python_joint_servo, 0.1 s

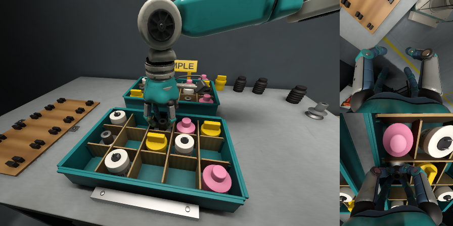R joints 70 38 -79 104 75 -80 -23, 402 -118 58, 0 0 -100, -22 98 0, 19, tips 0 -15 123, 17 0 123, 0 17 123, -16 0 123. L joints 74 86 -74 118 -83 80 -72, 391 365 198, 1 0 -100, -50 -87 0, 56, tips 0 35 123, 35 0 123, 0 -34 123, -35 0 123. Torso joints 521. Base. Head -23 37. Camera 156 -34 279, 74 -31 -60, -39 -92 0
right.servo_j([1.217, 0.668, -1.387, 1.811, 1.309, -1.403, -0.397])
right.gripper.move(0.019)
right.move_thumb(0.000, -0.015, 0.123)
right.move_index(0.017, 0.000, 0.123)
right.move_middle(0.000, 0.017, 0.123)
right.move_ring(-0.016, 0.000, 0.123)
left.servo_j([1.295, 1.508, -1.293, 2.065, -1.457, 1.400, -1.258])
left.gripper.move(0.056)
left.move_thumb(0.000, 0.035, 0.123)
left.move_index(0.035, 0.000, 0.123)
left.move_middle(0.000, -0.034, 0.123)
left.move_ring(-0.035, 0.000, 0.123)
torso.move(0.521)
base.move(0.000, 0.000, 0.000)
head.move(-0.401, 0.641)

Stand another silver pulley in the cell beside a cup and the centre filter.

right.servo_j([1.215, 0.666, -1.388, 1.809, 1.306, -1.402, -0.397])
right.gripper.move(0.022)
right.move_thumb(0.000, -0.017, 0.123)
right.move_index(0.019, 0.000, 0.123)
right.move_middle(0.000, 0.019, 0.123)
right.move_ring(-0.018, 0.000, 0.123)
left.move_index(0.034, 0.000, 0.123)
